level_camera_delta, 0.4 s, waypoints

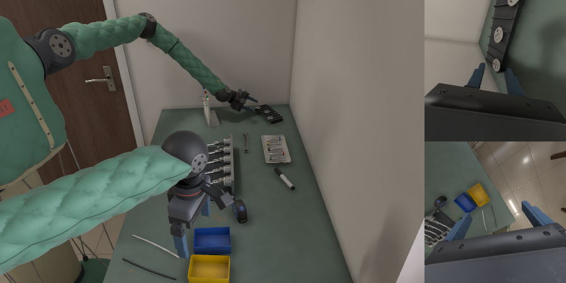R -73 551 474, 0 100 0, -37 0 -93, 110. L 173 831 1578, 78 54 32, -50 84 -20, 44. Base. Camera 883, -4 56 83, 100 6 0

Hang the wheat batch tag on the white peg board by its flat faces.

R500500500500500500500 L518505511500500499500 B500500500
